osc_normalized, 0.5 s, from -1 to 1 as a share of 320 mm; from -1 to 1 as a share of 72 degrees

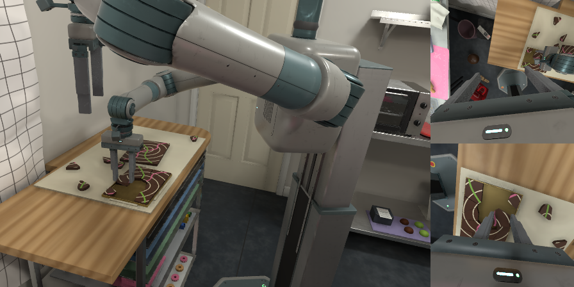R 553 -147 54, -1 0 -100, 97 -24 -1, 46. L 586 105 412, 0 0 -100, 0 -100 0, 128. Base. Camera 421 842 634, -17 -90 -40, -99 14 10

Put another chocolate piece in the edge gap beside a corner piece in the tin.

[0.035, 0.032, -0.006, -0.003, -0.001, -0.103, 0.33, 0.000, 0.000, 0.000, 0.000, 0.000, 0.000, -1.00, 0.000, 0.000, 0.000]
